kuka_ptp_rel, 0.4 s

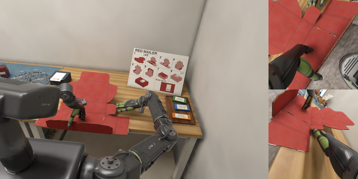R joints 68 40 -66 58 111 -68 -67, 592 -234 818, 4 11 -99, 30 95 12, 29, tips 55 104 74, 26 143 97, 4 153 103, -17 146 97, -39 121 88. L joints 86 26 -88 98 75 -82 50, 459 49 859, -35 15 -92, -86 35 38, 96, tips 16 10 123, 21 -106 124, 4 -105 125, -13 -107 122, -28 -103 103. Torso joints 338. Base. Camera -213 -273 1587, 82 2 -57, 7 -100 7

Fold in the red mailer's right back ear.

R: PTP_REL {A1 2.58, A2 -2.22, A3 0.96, A4 2.54, A5 0.99, A6 -6.53, A7 -1.49}
R: GRIP(29.3)
R: SET_index({index_x 0.9, index_y 0.4, index_z -0.3})
L: SET_middle({middle_x -0.5, middle_y -1.2, middle_z -0.6})
